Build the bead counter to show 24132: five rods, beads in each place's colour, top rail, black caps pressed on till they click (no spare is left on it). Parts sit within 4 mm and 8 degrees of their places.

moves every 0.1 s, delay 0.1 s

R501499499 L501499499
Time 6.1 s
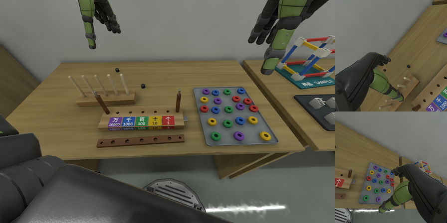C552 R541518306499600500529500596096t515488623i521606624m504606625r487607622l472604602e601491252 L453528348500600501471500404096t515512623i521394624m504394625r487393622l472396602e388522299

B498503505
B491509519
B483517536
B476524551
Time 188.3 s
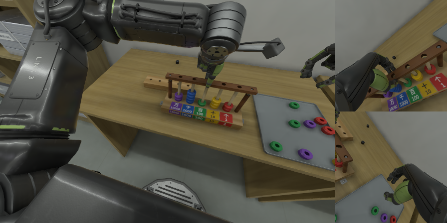C552 R610549327500600503486497599032t515524624i524570625m506570625r490540566l478539559e629540239 L535561339503600508470508405023t515473625i524435626m507435626r490458556l478458551e450514325

L499506500t500496499i500502499m500502499
Lt500501500i500499500m500499500
Lt500503500i500497500m500497500
Lt500505500i500495500m500495500
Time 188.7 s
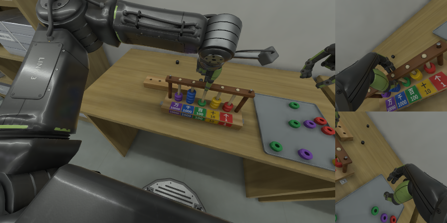C552 R610549327500600503486497599032t515524624i524570625m506570625r490540566l478539559e629540239 L535564340503600508470508405025t515474625i524434625m506434626r490458556l478458551e450515326

Lt500510500i500490500m500489500r500500503l500502504
Lt500507500i500492500m500491500r500501503l500501503
Lm500495500r500502507l501502506
L498498499r500500504l500500503
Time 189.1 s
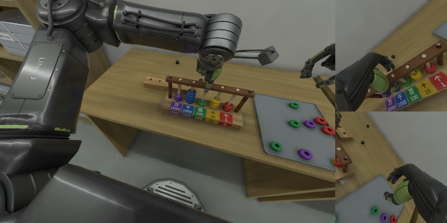C552 R610549327500600503486497599032t515524624i524570625m506570625r490540566l478539559e629540239 L535564340503600508470508405043t515483625i524425625m506424626r490458558l478460553e450515326

L498491499t500499500r500500503l500500503
L499483499t500499500r500500502l500500502
L499475500r500500502
L499472500r500500502
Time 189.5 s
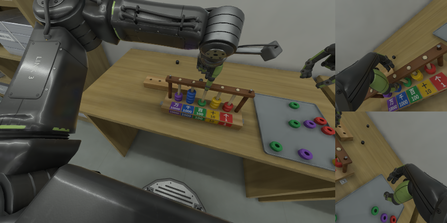C552 R610549327500600503486497599032t515524624i524570625m506570625r490540566l478539559e629540239 L535560339503600508470509405045t515483625i524423625m506423626r490459563l478460557e450513325

L499475499m500501500l501500501
L499482499
L499490500r500501501
hold
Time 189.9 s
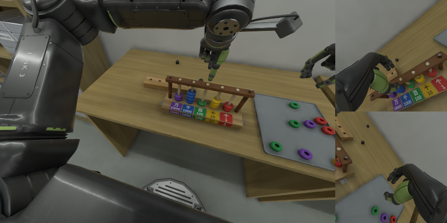C552 R610549327500600503486497599032t515524624i524570625m506570625r490540566l478539559e629540239 L535550339503600508470508405044t515483625i524423625m506424626r490459565l479460559e450510323

hold
hold
B504498500
B515494500
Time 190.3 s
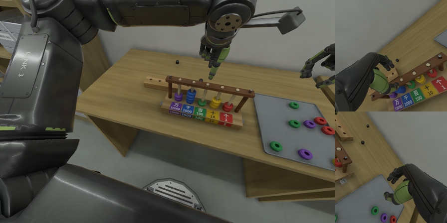C552 R610549327500600503486497599032t515524624i524570625m506570625r490540566l478539559e629540239 L535549340503600508470508405044t515483625i524423625m506424626r490460566l479460559e450509323

B529489500
B540484500
R503503505 B545482500
B543483500
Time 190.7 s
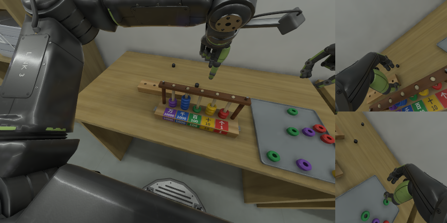C552 R611549327500600504486496599032t515524624i524570625m506570625r490540566l478539559e628540238 L535549340503600508470509405044t515483625i524423625m506424626r490460566l479460559e449509322

B533487500
B519492500
hold
hold
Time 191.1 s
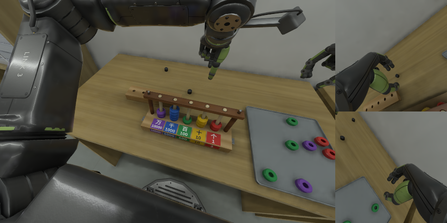C552 R610550326499600503485497599032t515524624i524570625m506570625r490540566l478539559e627540237 L534550339503600508470508405044t515482625i524423625m506424626r490460566l479460559e448509321

hold
hold
hold
hold
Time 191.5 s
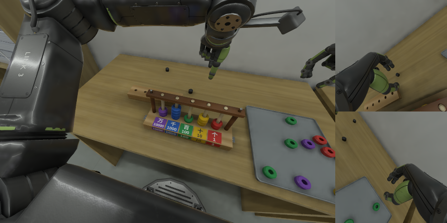C552 R611549327500600504486496599032t515524624i524570625m506570625r490540566l478539559e629540239 L535549340503600508470508405044t515482625i524423625m506424626r490460566l479460559e450509324

hold
hold
hold
hold
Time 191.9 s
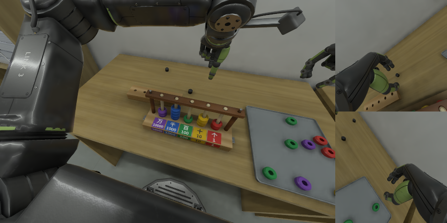C552 R611549327500600503486497599032t515524624i524570625m506570625r490540566l478539559e629540239 L535549340503600508470508405044t515482625i524423625m506424626r490460566l479460559e450509323

R489503504 L494504510500501500500t500494500i500505500m500506500
R478508509500499500500 L488509522500503500500
R467512515 L481514533499504500500i500505500
R460514518500498500500 L477517540499506500500t500496499i500501500m500502499
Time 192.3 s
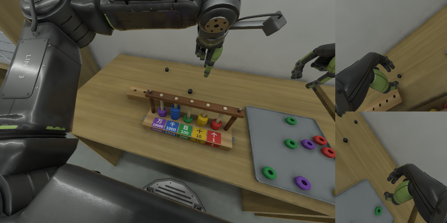C552 R605552330500600503485497599032t515524624i524570625m506570625r490540566l478539559e628541241 L532552346503600508467508406034t515478625i524428625m506429626r490460566l479460559e446512325

R456516519500497500500 L476519543500508500500t500499500i500501500m500500499
R456516519500497500500 L477520543500509500500
R456517519501498500500e489502526 L477519543500509501500t500501500m500499500e479519503
R456517519501497500500 L476519543500510501500e482518502
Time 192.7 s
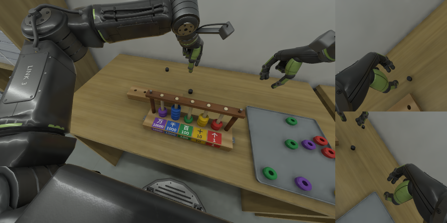C552 R586559339500600503481497598032t515524624i524570625m506570625r490540566l478539559e625543252 L522561365503600506456507411032t515476625i524429625m506430625r490460566l479460559e435522327

R456516519500497500500 L476519543499510500500e486518502
R456517519500497500500 L476519544499510500500e491521503
R456516519501497500500 L476519544500510500500e495520503
R456517519500497501500 L477519543500510501500
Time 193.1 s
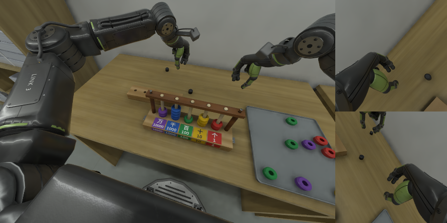C552 R567567347500600503477497597032t515524624i524570625m506570625r490540566l478539559e619544264 L513570385503600503442505418032t515476624i524429625m506429625r490460566l479460559e429530328

R456517519500497501500 L477518543500509501500
R457516518501497500500 L478519542500509501500
R458516518501497500500 L479518541500508501500
R460515517 L480516538501506500500
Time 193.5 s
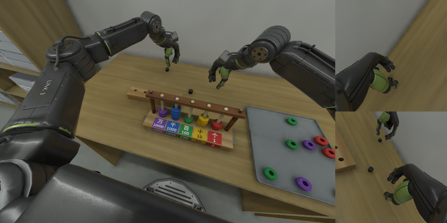C552 R548575356499600503472497596032t515524624i524570625m506570625r490540566l478539559e608547277 L503579404502600502432503427032t515476624i524429625m506429625r490460566l479460559e433538330

R461515517500498500500e471502523 L483512531501504500500
R461515517500498500500 L487509523501503501500
R467512513501498500500 L493505512
R477508509
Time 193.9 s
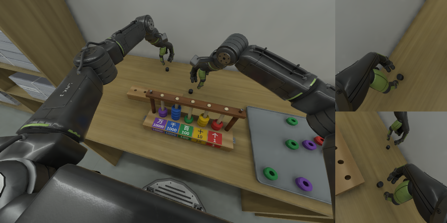C552 R531582364499600502469498595032t515524624i524570625m506570625r490540566l478539559e595548287 L497584416503600502427503432032t515476624i524429625m506429625r490460566l479460559e446543331

R488504505 L499498498
hold
hold
hold
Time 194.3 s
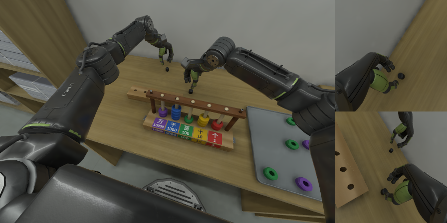C552 R527584367499600503469497595032t515524624i524570625m506570625r490540566l478539559e590550291 L496584417502600502427503432032t515476624i524429625m506429625r490460566l479460559e448543332

hold
hold
R501499498 L502498497
R502499498
hold
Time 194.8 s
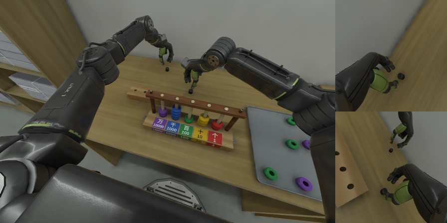C552 R527584366499600503469497595032t515524624i524570625m506570625r490540566l478539559e590550290 L497584417502600502427503432032t515476624i524429625m506429625r490460566l479460559e448543332

L500498498
hold
hold
R501503499 L501503498
R503510499 L503510497
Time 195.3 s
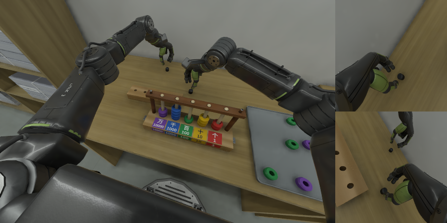C552 R527584366499600503469497595032t515524624i524570625m506570625r490540566l478539559e590550290 L497584417502600502427503431032t515476624i524429625m506429625r490460566l479460559e448543332

R504516500 L504516497
R503520500 L503519497
R502519499 L502518497
R501513498t500501500i500499500m500499500 L500513498t500499500i500501500
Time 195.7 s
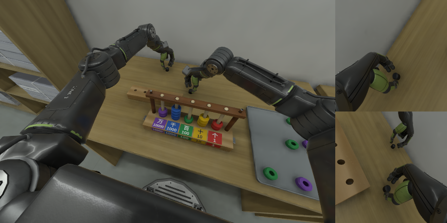C552 R528592367499600503469497595032t515524624i524570625m506570625r490540566l478539559e591554290 L498592416502600502427503432032t515476624i524429625m506429625r490460566l479460559e447547332

R500507498t500504500i500495500m500495500 L500506498t500495500i500504500m500504500
Li500504500
Rt500504500i500495500m500495500 Lt500496500i500505500m500504500
Rt500504500i500495500m500495500 Lt500496500i500505500m500504500
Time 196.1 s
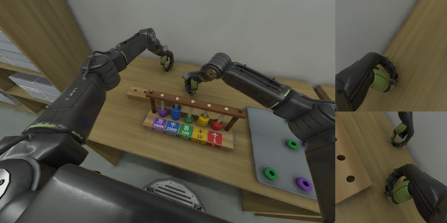C552 R528595367499600503469497595024t515527624i524566625m506566625r490540566l478539559e591556289 L498595416502600502427503431024t515472624i524433625m506433625r490460566l479460559e447549332

Rt500504500i500495500m500495500 Lt500496500i500505500m500504500
Rt500504500i500495500m500495500 Lt500496500i500505500m500504500
Rt500499500i500495500m500501500 Lt500501500i500505500m500504500
Ri500495500 Lt500497499i499501499m500500499
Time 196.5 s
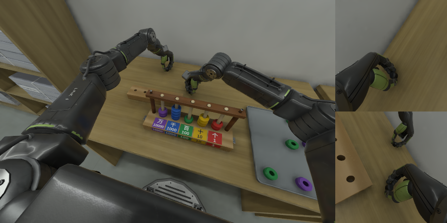C552 R528595367499600503469497595017t515529625i524560625m506562626r490540566l478539559e591556289 L498594416502600502427503431017t515470625i524438626m506437625r490460566l479460559e447549332

Lt501491498i499502499m500502499r500500499l500500499
Rt501508498i499499499m500496499r500500499 Lt502485495i499504498m500504498r500500497l500500497
Rt501511498i499499499m500494499r500500497l501500497 Lt501485496i499507498m500506498
R501492499t501509498 L500491498t501487496i499508498r500500497l501499498
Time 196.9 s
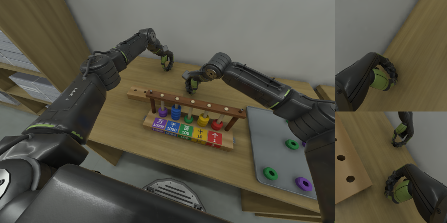C552 R528595367499600503469497595016t515529624i524558626m506562625r490540566l478539559e591556289 L498595416502600502427503431015t515467624i524438625m506437625r490460564l478460557e447549332

R501482498i499496499r500500497 L500479497m499507498r500500497l501499498
R503472493t500508498i499495498m500495497r500500497l500500498e500495501 L499469489l501499498e484484500
R506467486t500510498m500494497r500500497l500500498e510483496 L497466477500501500500r500500497l500500498e466482498
R509466479t500510497r500500497l501501498e517475492 L495467467e458483495
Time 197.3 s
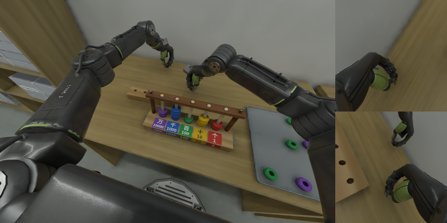C552 R529587365499600503469497595014t515530624i524558625m506561625r490540562l479540556e591554289 L498586413502600502427503432014t515467624i524438626m506438625r490460560l479459554e443545331

R512466472t501512497r500500497l501501498e521481487 L494470459499501500500r500499497l500500498
R515468466i499495499m499494498l500501498 L494472454499502500500
R517469465t501514496i499494498m499493497r500501498l500500498 L494472452
R516470464m499492497r500501498l500501498 L494472452500502499500r500499499l500499499
